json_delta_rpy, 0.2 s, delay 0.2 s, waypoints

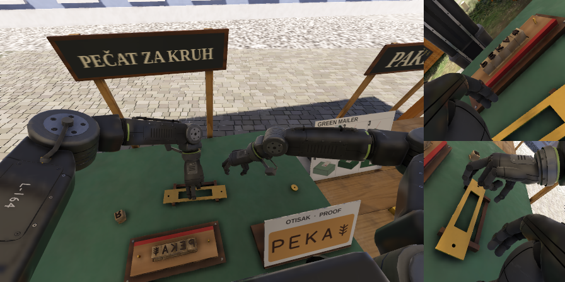R 422 -161 111, 0 0 -100, 36 93 0, 40, tips 13 13 104, 20 66 105, 5 66 105, -8 34 56, -18 33 50. L 409 6 85, 0 0 -100, 100 -5 0, 66, tips 13 0 104, 20 -78 105, 5 -78 105, -8 -33 56, -18 -32 50. Base. Camera 133 -18 611, 68 -13 -73, -19 -98 0

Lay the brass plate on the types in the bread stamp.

{"right": {"position": {"x": 0.7, "y": 0.4, "z": 0.4}, "rotation": {"roll": 0.2, "pitch": 0.1, "yaw": 0.4}, "thumb": {"thumb_x": 0.1, "thumb_y": 0.5, "thumb_z": 0.1}, "index": {"index_x": 0.0, "index_y": 0.5, "index_z": -0.1}, "ring": {"ring_x": 0.0, "ring_y": 0.1, "ring_z": -0.5}, "little": {"little_x": 0.2, "little_y": -0.1, "little_z": 0.0}}, "left": {"position": {"x": 0.4, "y": -8.3, "z": -0.9}, "rotation": {"roll": 0.0, "pitch": -0.3, "yaw": -1.9}, "thumb": {"thumb_x": 0.1, "thumb_y": 0.0, "thumb_z": 0.0}, "index": {"index_x": 0.0, "index_y": -0.2, "index_z": 0.0}, "middle": {"middle_x": 0.0, "middle_y": 0.2, "middle_z": -0.1}, "ring": {"ring_x": 0.0, "ring_y": -0.1, "ring_z": 0.2}, "little": {"little_x": 0.2, "little_y": -0.1, "little_z": -0.6}}, "base": {"forward": 0.9, "left": -0.6, "turn_left": 0.0}}
